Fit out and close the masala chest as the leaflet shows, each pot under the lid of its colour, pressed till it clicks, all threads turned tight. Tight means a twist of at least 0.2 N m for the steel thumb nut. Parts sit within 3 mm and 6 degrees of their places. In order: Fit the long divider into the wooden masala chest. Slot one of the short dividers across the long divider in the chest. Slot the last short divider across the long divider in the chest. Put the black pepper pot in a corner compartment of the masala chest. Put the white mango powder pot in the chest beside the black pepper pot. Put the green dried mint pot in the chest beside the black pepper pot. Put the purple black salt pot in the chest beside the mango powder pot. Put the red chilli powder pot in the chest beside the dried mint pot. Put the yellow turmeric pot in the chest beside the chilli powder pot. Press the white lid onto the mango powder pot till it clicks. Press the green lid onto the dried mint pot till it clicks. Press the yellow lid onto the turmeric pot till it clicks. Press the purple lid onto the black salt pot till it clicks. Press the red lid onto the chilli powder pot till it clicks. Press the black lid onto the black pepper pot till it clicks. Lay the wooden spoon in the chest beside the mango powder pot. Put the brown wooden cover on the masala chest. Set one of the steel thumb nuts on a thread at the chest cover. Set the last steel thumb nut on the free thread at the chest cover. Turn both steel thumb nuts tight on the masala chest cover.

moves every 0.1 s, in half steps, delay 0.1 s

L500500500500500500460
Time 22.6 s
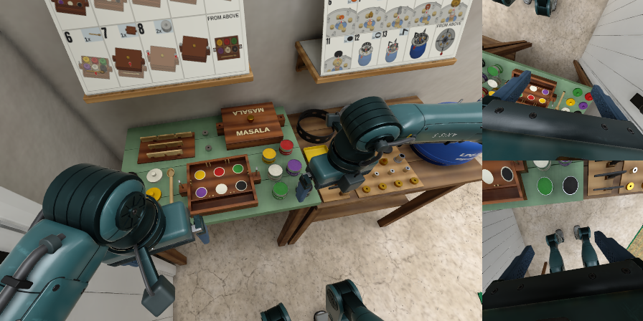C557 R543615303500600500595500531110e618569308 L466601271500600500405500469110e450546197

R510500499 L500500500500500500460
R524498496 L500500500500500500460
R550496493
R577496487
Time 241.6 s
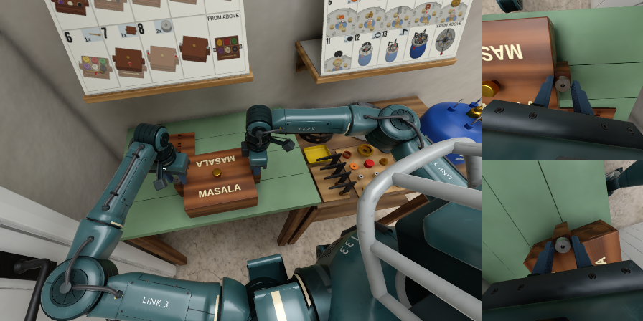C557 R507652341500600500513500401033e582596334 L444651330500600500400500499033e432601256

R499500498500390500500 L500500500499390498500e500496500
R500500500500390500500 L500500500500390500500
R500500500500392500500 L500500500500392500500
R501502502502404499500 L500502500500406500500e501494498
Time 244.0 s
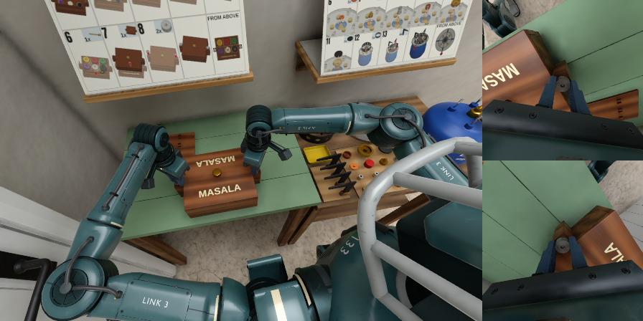C557 R507652341500600500457500410024e582594334 L444651330500600500416500555024e432602256

R499498502501610502500 L500500500500610500500e500500500
R499498502501608502500 L500500500500608500500
R499498502501604502500 L500498500500602500500
R499498502500586500500 L500498500500584500500e500500500
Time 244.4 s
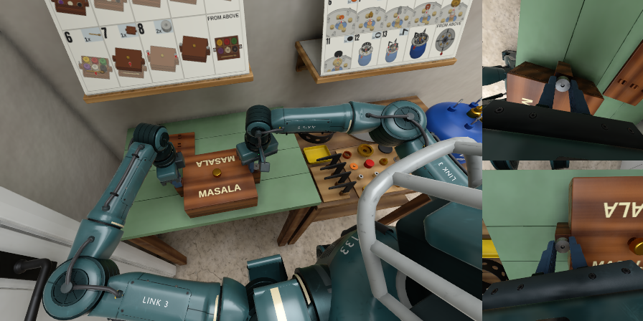C557 R507652341500600500405500470024e582592333 L444651330500600500482500598024e432602257

R501498502500566500500 L500498500500564500500
R500498500500556500500 L500498500500556500500
R500498500500552500500 L500498500500554500500
R500498500501552502500 L498498501500554500500
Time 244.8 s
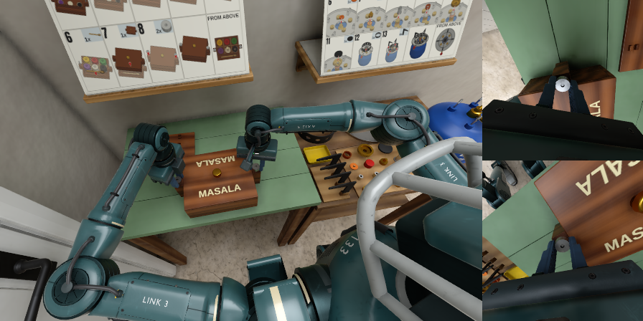C557 R507652341500600500402500519024e581590332 L444651330500600500531500595024e432603257

R499498498501550502500 L500498500502550499500e501492496
R499498498500534500500 L500500500502530499500
L502500499500512500500
hold
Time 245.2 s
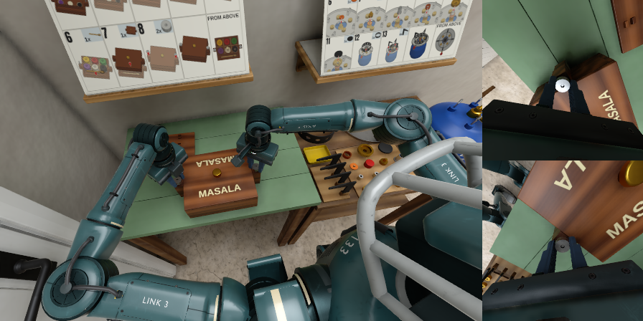C557 R507652341500600500411500545024e581588331 L444651330500600500556500583024e432602256

hold
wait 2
R500498500500518500500 L500500500500516500500
R500498500500534500500 L500500500500534500500
R500498500500542500500 L500500500500540500500
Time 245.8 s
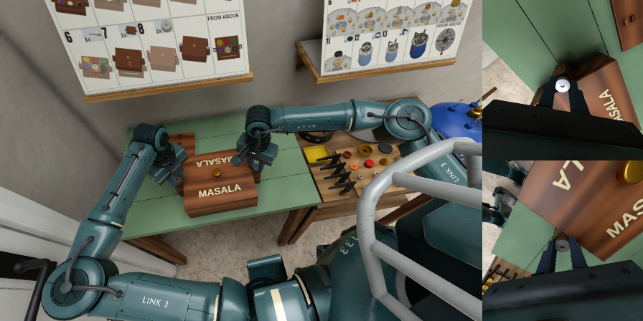C557 R507652341500600500413500549024e581588331 L444651330500600500560500580024e432602257

R500498500500542500500 L500500500500542500500
R500498500500540500500 L500500500500542500500
R500498500501538502500 L500500500500538500500
R500498500501524502500 L500500500500524500500
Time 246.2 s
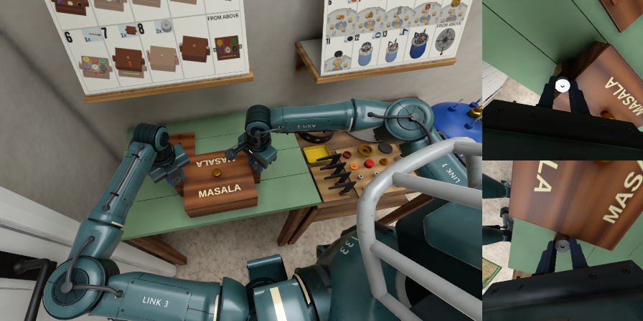C557 R507652341501600500432500573024e581587330 L444651330500600500581500559024e432602257

L500500500500510500500
hold
hold
hold
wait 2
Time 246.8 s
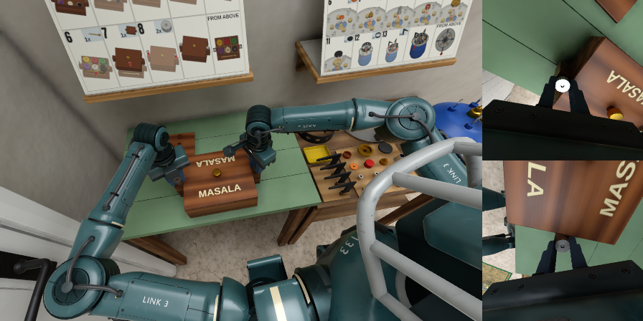C557 R507652341500600500440500580024e581586330 L444651330500600500587500550024e432603257

L499502498
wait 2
L499502498500524500500
L499502498500548500500
L500502500500556500500
L500500500500552500500
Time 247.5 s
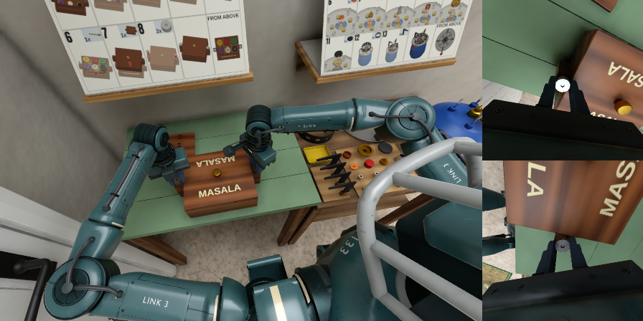C557 R507652341500600500440500580024e581586330 L444651330500600500596500529024e431603257

L500500500500532500500
R500500500 L500500500500490500500
hold
hold
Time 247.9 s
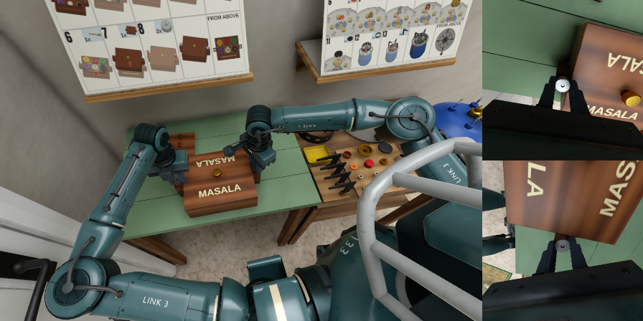C557 R507652341500600500440500580024e581586330 L444651330500600500598500519024e431603257

hold
hold
L500500500500522500500
L500500500500540500500
L500500500500532500500
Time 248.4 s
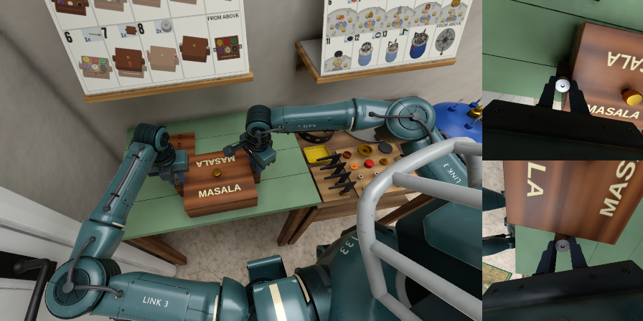C557 R507652341500600500440500580024e581586330 L444651330500600500599500510024e431604257

hold
hold
R500500500500500500516 L500500500500502500516
hold
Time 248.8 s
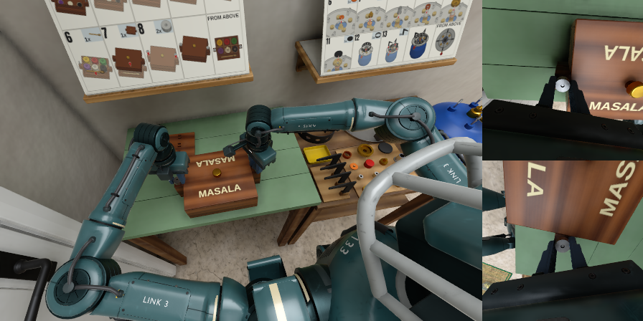C557 R507652341500600500440500580024e581586330 L444651330500600500600500501024e431604257

hold
hold
R500498500 L500498500
R500488500 L500488500
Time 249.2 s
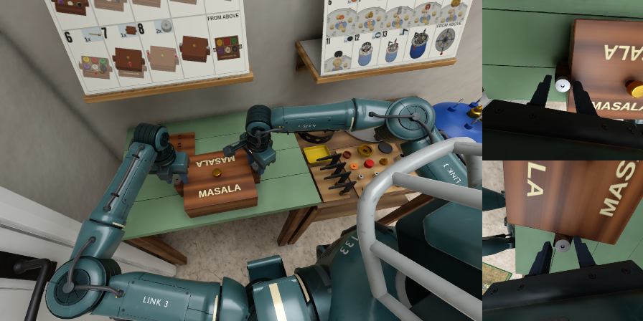C557 R507652341500600500440500580040e581586330 L444651330500600500600500500040e431604257

R500474500 L500472500
R505454497 L500448494
R515438494500500500540 L503430487500500500540
R538436488 L506426469e502480483
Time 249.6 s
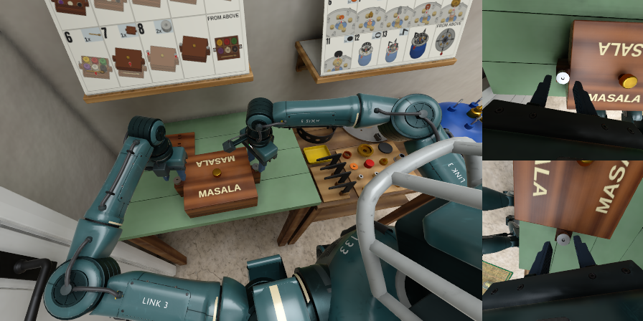C557 R508645340500600500440500580040e582584329 L444643329500600500600500500040e432603257

R558444478 L508436454
R570456475 L507454459
R566466476 L503474472
R549478483 L501490487
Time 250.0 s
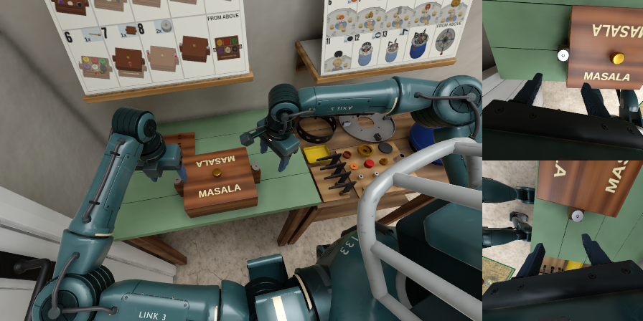C557 R520633336499600501440499580073e594574330 L446631321500600500600500500076e432600252

R530488488 L501498496
R513496494
hold
R500500500
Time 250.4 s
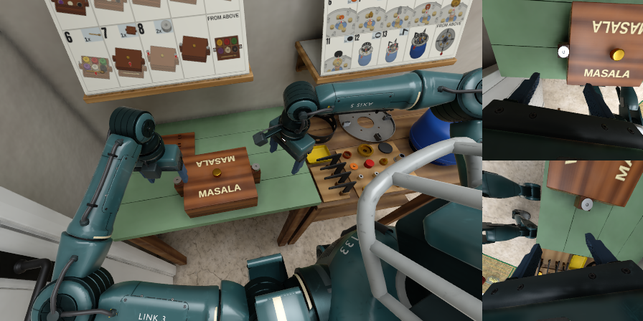C557 R526631334500600501440499580080e601571330 L446630320500600500600500500080e431601251

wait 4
R500502500
hold
hold
hold
